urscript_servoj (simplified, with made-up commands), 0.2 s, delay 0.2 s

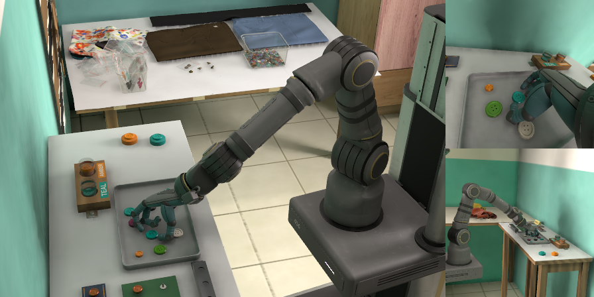R joints -22 10 -15 114 -50 23 111, 554 30 3, 37 29 -88, 62 -78 0, 22, tips 14 16 91, 14 63 91, 5 37 62. Torso joints 333. Base. Camera 758 931 847, -30 -76 -57, -93 37 0
servoj([-0.3826, 0.1683, -0.2558, 1.9944, -0.8756, 0.3933, 1.9344])
rq_move(187)
set_thumb([0.014, 0.016, 0.091])
set_index([0.014, 0.063, 0.091])
set_middle([0.005, 0.037, 0.062])
set_torso([0.333])
set_base([0.000, 0.000, 0.0000])

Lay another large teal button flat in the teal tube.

servoj([-0.3840, 0.1728, -0.2573, 1.9931, -0.8794, 0.3913, 1.9406])
rq_move(210)
set_thumb([0.014, 0.021, 0.091])
set_index([0.014, 0.056, 0.091])
set_middle([0.005, 0.037, 0.061])
set_base([0.000, 0.000, 0.0001])
